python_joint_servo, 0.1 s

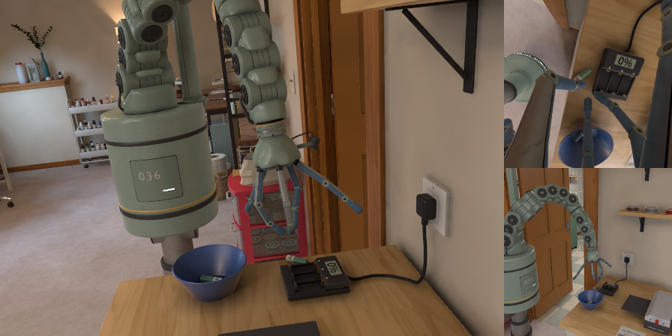R joints -25 16 -18 24 48 9 51, 419 310 90, 13 8 -99, 78 -62 5, 21, tips 0 -17 192, 138 -45 166, 10 14 191, -10 14 192, -137 -45 166. Torso joints 324. Camera 1218 211 488, -95 4 -31, 8 99 -11
arm.servo_j([-0.437, 0.281, -0.320, 0.426, 0.838, 0.160, 0.894])
arm.gripper.move(0.021)
arm.move_thumb(0.000, -0.017, 0.192)
arm.move_index(0.138, -0.045, 0.166)
arm.move_middle(0.010, 0.014, 0.191)
arm.move_ring(-0.010, 0.014, 0.192)
arm.move_little(-0.137, -0.045, 0.166)
torso.move(0.324)

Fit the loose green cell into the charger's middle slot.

arm.servo_j([-0.259, 0.321, -0.432, 0.331, 0.672, 0.249, 1.189])
arm.move_thumb(0.000, -0.016, 0.191)
arm.move_index(0.137, -0.044, 0.166)
arm.move_ring(-0.009, 0.013, 0.192)
arm.move_little(-0.138, -0.045, 0.166)
